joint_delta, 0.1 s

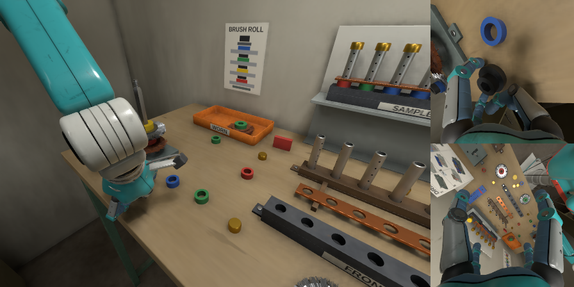R joints 131 73 -84 92 132 -114 -36, 355 -270 558, 0 0 -100, 0 100 0, 126, tips 0 -73 123, 72 0 123, 0 72 123, -72 0 123. L joints 77 53 -121 128 -140 76 25, 328 316 10, 28 35 -89, 13 -94 -32, 11, tips 0 -23 85, 48 0 126, 0 -47 126, -19 0 91. Torso joints 539. Base. Head 28 31. Camera 156 42 305, 75 40 -52, 47 -88 0

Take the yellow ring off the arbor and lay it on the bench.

L502501501499505497496498t500499500i500500498m500502499r500500500 B500500500 E499500
